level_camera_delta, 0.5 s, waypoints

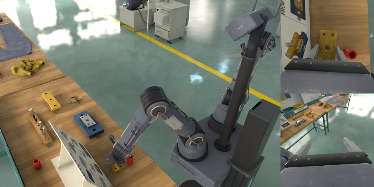R 608 700 1458, -86 43 26, 28 0 96, 110. L -114 1030 833, -22 89 39, 87 0 50, 56. Base. Camera 1087, 1 58 81, 100 -2 0

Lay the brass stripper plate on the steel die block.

R499500501 L401434661500493500490 B500500500
